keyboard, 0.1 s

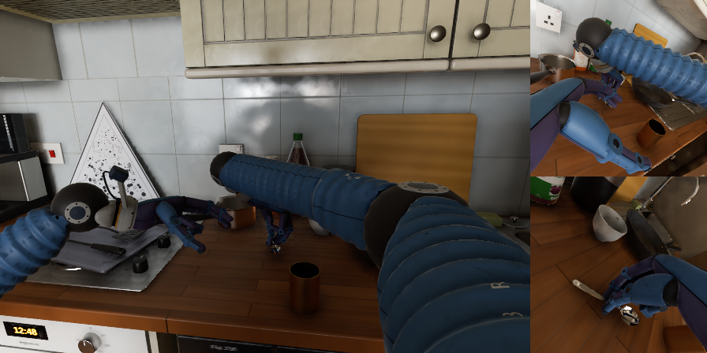R 14 380 727, 5 100 1, 100 -5 6, 3, tips 15 30 144, 24 48 143, 6 48 142, -9 35 58. L -105 255 523, 88 40 -26, -28 0 -96, 100, tips 15 16 141, 23 -98 142, 7 -99 143, -9 -32 70. Camera 1321, -1 27 96, 100 2 0

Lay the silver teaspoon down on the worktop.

R> f4 s1 x3
